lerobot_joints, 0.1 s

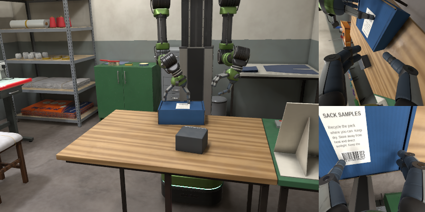R joints -18 5 95 32 -92 104, 475 -49 905, 3 -12 -99, 13 -98 13, 121, tips 0 -72 144, 12 66 146, -12 66 147. L joints 14 -9 116 14 -101 -68, 464 181 978, 44 -69 -57, -31 48 -82, 50, tips 0 34 146, 12 -33 147, -12 -33 147. Torso joints 739. Base. Camera 1974 222 1344, -93 -23 -30, -23 97 -2
{"right_j1.pos": -18.1, "right_j2.pos": 5.4, "right_j3.pos": 94.9, "right_j4.pos": 32.0, "right_j5.pos": -92.5, "right_j6.pos": 103.9, "right_grip.pos": 96, "right_thumb_x.pos": 0.0, "right_thumb_y.pos": -72.0, "right_thumb_z.pos": 144.2, "right_index_x.pos": 11.5, "right_index_y.pos": 65.7, "right_index_z.pos": 146.4, "right_middle_x.pos": -11.5, "right_middle_y.pos": 65.9, "right_middle_z.pos": 146.6, "left_j1.pos": 14.5, "left_j2.pos": -9.4, "left_j3.pos": 115.7, "left_j4.pos": 14.4, "left_j5.pos": -100.9, "left_j6.pos": -68.4, "left_grip.pos": 40, "left_thumb_x.pos": 0.0, "left_thumb_y.pos": 34.4, "left_thumb_z.pos": 145.9, "left_index_x.pos": 11.5, "left_index_y.pos": -32.7, "left_index_z.pos": 146.8, "left_middle_x.pos": -11.5, "left_middle_y.pos": -32.7, "left_middle_z.pos": 146.8, "t1.pos": 739.0, "forward.pos": 0.0, "left.pos": 0.0, "turn_left.pos": 0.0}

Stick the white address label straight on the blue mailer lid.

{"right_j1.pos": -18.4, "right_j2.pos": 5.3, "right_j3.pos": 94.7, "right_j4.pos": 31.5, "right_j5.pos": -92.8, "right_j6.pos": 104.0, "right_grip.pos": 83, "right_thumb_x.pos": 0.0, "right_thumb_y.pos": -64.6, "right_thumb_z.pos": 146.2, "right_index_x.pos": 11.5, "right_index_y.pos": 65.8, "right_index_z.pos": 146.3, "right_middle_x.pos": -11.5, "right_middle_y.pos": 65.9, "right_middle_z.pos": 146.6, "left_j1.pos": 14.4, "left_j2.pos": -9.4, "left_j3.pos": 115.7, "left_j4.pos": 14.3, "left_j5.pos": -100.9, "left_j6.pos": -68.4, "left_grip.pos": 39, "left_thumb_x.pos": 0.0, "left_thumb_y.pos": 34.5, "left_thumb_z.pos": 145.9, "left_index_x.pos": 11.5, "left_index_y.pos": -32.8, "left_index_z.pos": 146.7, "left_middle_x.pos": -11.5, "left_middle_y.pos": -32.3, "left_middle_z.pos": 146.7, "t1.pos": 738.9, "forward.pos": 0.0, "left.pos": -0.2, "turn_left.pos": 0.0}
